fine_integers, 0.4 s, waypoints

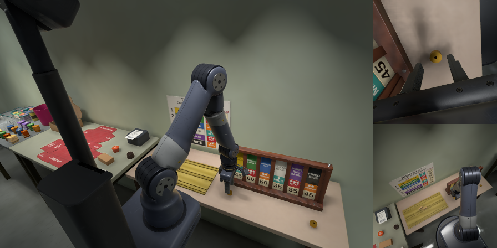R 373 -143 40, 0 -1 -100, -100 -1 0, 48. Base. Camera -293 -367 764, 75 48 -46, 49 -87 -11
37298,-14312,4004,22294,-22090,110,4824,0,0,0

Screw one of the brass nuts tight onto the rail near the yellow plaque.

36999,-14558,958,23138,-21195,88,3824,4,-2,0
